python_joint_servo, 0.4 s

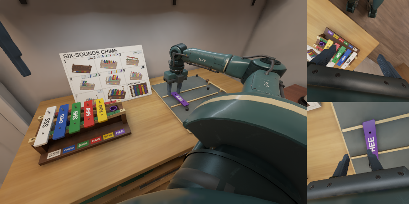R joints 79 91 -77 94 -90 92 27, 366 -542 80, -1 0 -100, -40 -92 0, 47. L joints 144 11 -102 82 -38 98 -111, 353 -2 369, 0 0 -100, 0 100 0, 110. Torso joints 341. Base. Head -48 38. Camera 87 -64 441, 52 -59 -62, -75 -67 0
right.servo_j([1.382, 1.582, -1.346, 1.638, -1.567, 1.614, 0.463])
right.gripper.move(0.047)
left.servo_j([2.508, 0.195, -1.780, 1.439, -0.665, 1.704, -1.935])
left.gripper.move(0.110)
torso.move(0.341)
base.move(0.000, 0.000, 0.000)
head.move(-0.842, 0.670)

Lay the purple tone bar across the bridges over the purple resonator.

right.servo_j([1.309, 1.632, -1.394, 1.550, -1.560, 1.488, 0.318])
head.move(-0.840, 0.669)
